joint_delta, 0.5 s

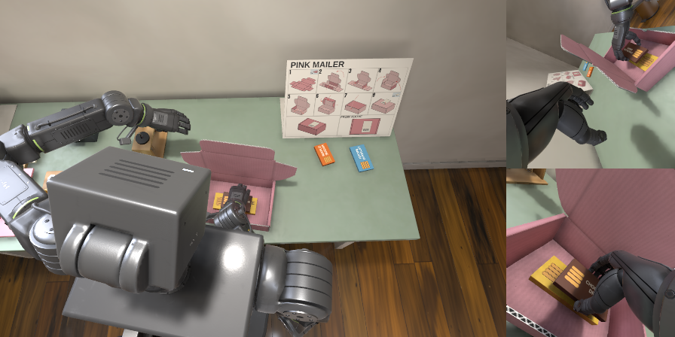R joints -14 11 -47 120 -31 -75 45, 321 -19 60, 5 -1 -100, 100 4 5, 50, tips 13 6 104, 17 69 105, 3 69 105, -11 68 102, -23 65 92. L joints 62 69 -75 118 89 -44 -48, 458 191 231, 31 0 -95, -9 100 -3, 50, tips 12 -8 105, 17 -71 105, 3 -71 106, -10 -71 102, -23 -72 92. Torso joints 895. Base. Camera 39 -129 1042, 38 7 -92, 18 -98 0

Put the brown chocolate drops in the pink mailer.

R512512498449521533533485t500524497i500489499m500494499r500496499l500500500 L500500500499500500500501t500500500m500500500r500500500l500500500
